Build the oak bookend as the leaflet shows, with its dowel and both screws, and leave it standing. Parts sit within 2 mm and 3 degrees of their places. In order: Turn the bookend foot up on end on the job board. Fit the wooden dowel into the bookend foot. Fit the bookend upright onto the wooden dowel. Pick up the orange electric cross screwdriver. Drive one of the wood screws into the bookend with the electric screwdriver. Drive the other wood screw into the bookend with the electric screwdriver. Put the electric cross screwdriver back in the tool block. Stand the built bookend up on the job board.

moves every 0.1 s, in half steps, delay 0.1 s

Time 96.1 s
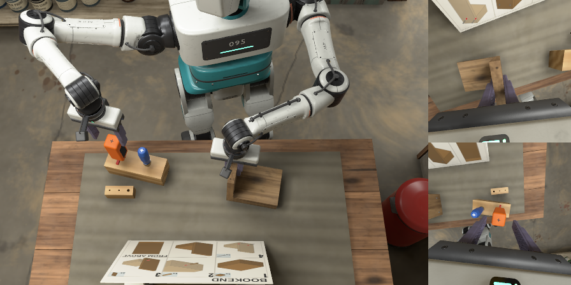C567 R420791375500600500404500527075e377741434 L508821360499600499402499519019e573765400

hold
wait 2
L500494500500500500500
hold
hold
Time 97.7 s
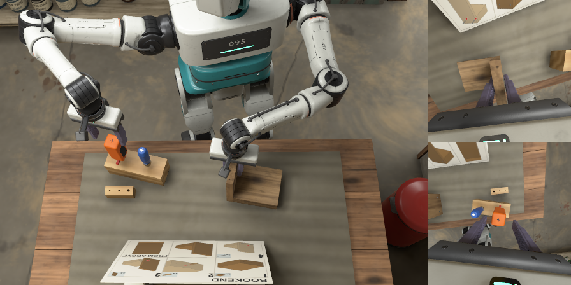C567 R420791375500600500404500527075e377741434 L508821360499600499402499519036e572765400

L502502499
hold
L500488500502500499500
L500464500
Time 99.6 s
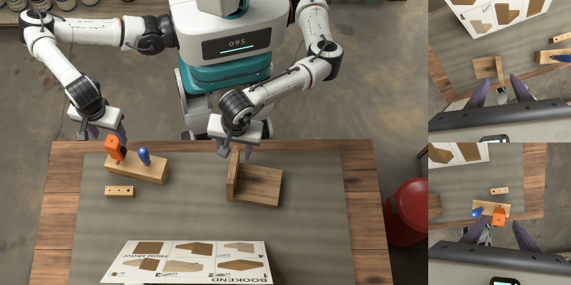C567 R420791375500600500404500527075e377741434 L508785360499600499402500519059e564741405

hold
hold
hold
hold
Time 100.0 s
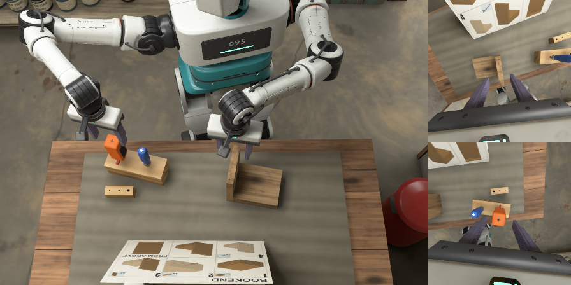C567 R420791375500600500404500527075e377741434 L508785360499600499402500519059e565741405

hold
hold
hold
hold
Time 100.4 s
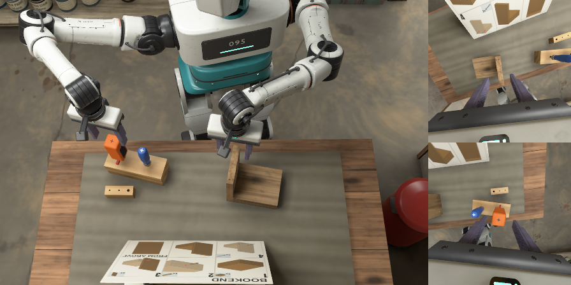C567 R420791375500600500404500527075e377741434 L508785360499600499402500519059e565741405

done
